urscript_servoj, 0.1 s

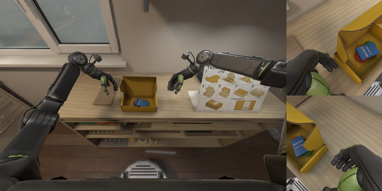R joints 103 46 -113 82 124 -60 20, 506 -179 997, -54 33 -78, 84 33 -44, 50, tips 15 15 125, 21 80 125, 4 79 125, -13 80 121, -28 82 109. L joints 55 35 -32 82 76 -99 21, 507 192 990, -51 -30 -81, -84 37 39, 57, tips 15 -10 124, 24 -83 125, 6 -82 125, -10 -40 66, -21 -39 60. Torso joints 440. Base. Head 0 49. Camera 102 0 1407, 66 0 -75, 0 -100 0
servoj([1.8033, 0.7988, -1.9738, 1.4352, 2.1728, -1.0514, 0.3462]) # right
rq_move(123) # right
set_thumb([0.015, 0.015, 0.125]) # right
set_index([0.021, 0.080, 0.125]) # right
set_middle([0.004, 0.079, 0.125]) # right
set_ring([-0.013, 0.080, 0.121]) # right
set_little([-0.028, 0.082, 0.109]) # right
servoj([0.9611, 0.6156, -0.5574, 1.4381, 1.3333, -1.7251, 0.3740]) # left
rq_move(103) # left
set_thumb([0.015, -0.010, 0.124]) # left
set_index([0.024, -0.083, 0.125]) # left
set_middle([0.006, -0.082, 0.125]) # left
set_ring([-0.010, -0.040, 0.066]) # left
set_little([-0.021, -0.039, 0.060]) # left
set_torso([0.440])
set_base([0.000, 0.000, 0.0000])
set_head([-0.0011, 0.8483])

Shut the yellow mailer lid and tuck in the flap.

servoj([1.7395, 0.6614, -1.9620, 1.2486, 2.2841, -1.1253, 0.2975]) # right
set_middle([0.004, 0.080, 0.125]) # right
set_ring([-0.012, 0.080, 0.122]) # right
set_little([-0.028, 0.083, 0.109]) # right
servoj([1.0709, 0.5266, -0.6001, 1.1441, 1.3526, -1.7933, 0.2805]) # left
set_thumb([0.015, -0.011, 0.124]) # left
set_middle([0.006, -0.081, 0.125]) # left
set_little([-0.021, -0.039, 0.059]) # left
set_torso([0.441])
set_base([0.000, 0.000, -0.0001])
